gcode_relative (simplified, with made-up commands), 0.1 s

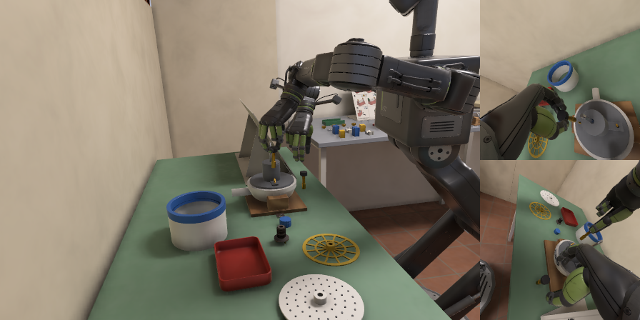R 372 -14 126, 1 0 -100, 44 90 1, 68, tips 15 5 124, 24 89 126, 6 89 126, -10 40 66, -22 39 59. L 478 118 194, 1 -1 -100, -79 -62 -1, 17, tips 15 -30 124, 24 -61 125, 7 -62 125, -10 -43 56, -22 -41 51. Base. Camera 519 1033 457, 6 -95 -31, -100 -4 -7

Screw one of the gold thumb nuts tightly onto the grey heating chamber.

T1 G91 G1 X0.0 Y0.0 Z0.0 A0.0 B0.0 C0.0 S68.2
T2 G91 G1 X-0.1 Y0.6 Z-3.0 A0.0 B0.0 C0.0 S2.0
